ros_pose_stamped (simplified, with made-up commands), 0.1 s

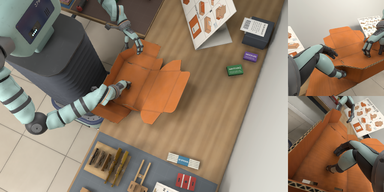R 414 -29 15, 0 0 -100, 24 97 0, 44, tips 12 10 104, 18 66 105, 3 66 105. L 379 165 62, 27 -64 -72, -94 -2 -34, 54, tips 12 -5 104, 18 -72 106, 3 -72 105. Base. Camera 808 -355 1212, -23 27 -94, 90 43 -9
right_pose: {position: {x: 0.4138, y: -0.0293, z: 0.0146}, orientation: {x: 0.121, y: 0.993, z: 0.000, w: 0.000}}
right_gripper: {position: 0.0436}
right_thumb: {thumb_x: 0.0124, thumb_y: 0.0101, thumb_z: 0.1044}
right_index: {index_x: 0.0175, index_y: 0.0663, index_z: 0.1049}
right_middle: {middle_x: 0.0034, middle_y: 0.0663, middle_z: 0.1048}
left_pose: {position: {x: 0.3790, y: 0.1652, z: 0.0617}, orientation: {x: 0.619, y: -0.691, z: 0.354, w: 0.120}}
left_gripper: {position: 0.0542}
left_thumb: {thumb_x: 0.0118, thumb_y: -0.0053, thumb_z: 0.1044}
left_index: {index_x: 0.0179, index_y: -0.0721, index_z: 0.1056}
left_middle: {middle_x: 0.0033, middle_y: -0.0721, middle_z: 0.1054}
base: {forward: 0.0000, left: 0.0000, turn_left: 0.000}

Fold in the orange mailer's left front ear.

right_pose: {position: {x: 0.4136, y: -0.0301, z: 0.0092}, orientation: {x: 0.122, y: 0.993, z: 0.000, w: 0.000}}
right_gripper: {position: 0.0435}
right_thumb: {thumb_x: 0.0126, thumb_y: 0.0115, thumb_z: 0.1046}
right_index: {index_x: 0.0176, index_y: 0.0678, index_z: 0.1052}
right_middle: {middle_x: 0.0034, middle_y: 0.0672, middle_z: 0.1050}
left_pose: {position: {x: 0.3978, y: 0.1303, z: 0.0618}, orientation: {x: 0.627, y: -0.688, z: 0.338, w: 0.138}}
left_gripper: {position: 0.0529}
left_thumb: {thumb_x: 0.0128, thumb_y: -0.0065, thumb_z: 0.1047}
left_index: {index_x: 0.0183, index_y: -0.0720, index_z: 0.1056}
left_middle: {middle_x: 0.0033, middle_y: -0.0725, middle_z: 0.1054}
base: {forward: 0.0000, left: 0.0001, turn_left: 0.000}
